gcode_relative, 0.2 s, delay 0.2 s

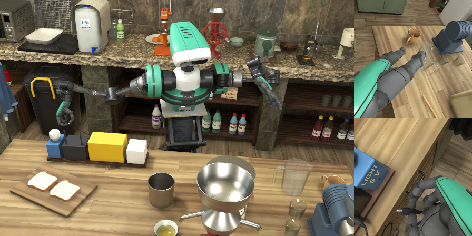R 220 -690 85, 53 49 -70, 3 -83 -56, 0, tips 17 35 107, 24 54 107, 6 45 63, -10 43 55, -22 42 51. L 500 287 334, 63 -50 -59, -38 -86 34, 48, tips 69 -87 87, 34 -144 97, 5 -157 98, -23 -148 94, -49 -123 83. Base. Camera 1955 -391 1209, -83 15 -54, 16 99 3

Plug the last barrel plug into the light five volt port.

T1 G91 G1 X8.5 Y-5.6 Z-16.4 A4.1 B2.2 C-3.9 S0.3
T1 M100 (thumb) 1.3 2.3 -1.8
T1 M100 (index) 0.6 -0.9 -1.1
